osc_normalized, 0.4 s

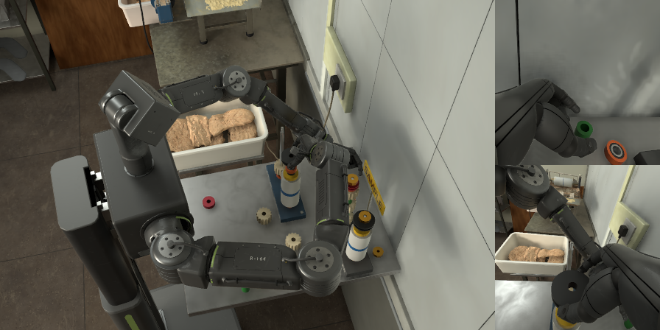R 450 45 267, -46 26 -85, 49 87 0, 31, tips 13 10 105, 13 69 105, 5 38 53, -8 35 47, -18 35 43. L 660 60 52, 0 -81 -58, -100 0 0, 27, tips 13 -12 105, 12 -67 106, 5 -37 62, -8 -34 56, -18 -33 50. Base. Camera 91 -784 1476, 16 57 -81, 95 -32 -4

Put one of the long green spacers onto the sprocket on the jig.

[0.003, -0.002, -0.098, 0.000, 0.000, 0.000, 0.62, 0.000, 0.000, 0.000, 0.000, 0.000, 0.000, 0.000, 0.000, 0.000, 0.000, 0.000, 0.000, 0.000, 0.000, 0.000, 0.000, -0.023, -0.063, 0.000, 0.000, 0.000, 0.33, 0.000, 0.000, 0.000, 0.000, 0.000, 0.000, 0.000, 0.000, 0.000, 0.000, 0.000, 0.000, 0.000, 0.000, 0.000, 0.000, 0.000, 0.000]
